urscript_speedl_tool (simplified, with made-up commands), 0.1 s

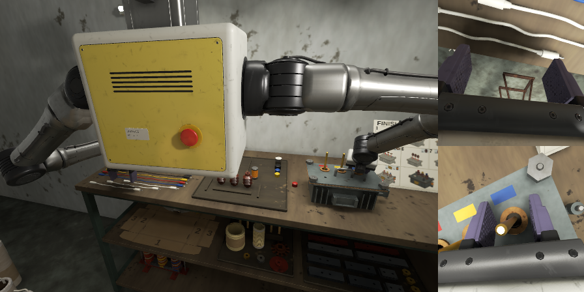R 549 440 786, 36 73 58, 86 0 -52, 45. L -463 513 886, 0 100 0, 98 0 -22, 94. Base. Camera 573, -1 38 92, 100 4 0

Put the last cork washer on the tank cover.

right: speedl(in_tool([0.003, 0.000, -0.004, 0.00, 0.00, 0.00]), a=5)
right: rq_move(128)
left: speedl(in_tool([0.000, 0.000, 0.000, 0.00, 0.00, 0.00]), a=5)
left: rq_move(0)
set_base([0.000, 0.000, 0.00])
